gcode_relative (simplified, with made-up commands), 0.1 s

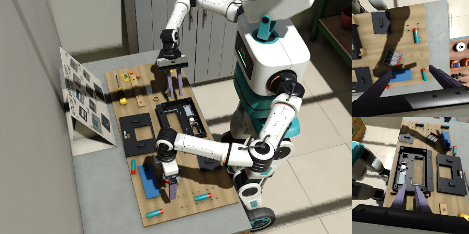R 398 -89 958, -2 50 -86, 100 3 0, 29. L 526 365 984, 0 0 -100, -8 100 0, 128. Base. Camera 665 1165 2312, -13 -63 -76, -98 20 0

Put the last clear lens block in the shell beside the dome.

T1 G91 G1 X15.4 Y-18.3 Z-0.8 A0.1 B0.0 C-0.7 S41.5
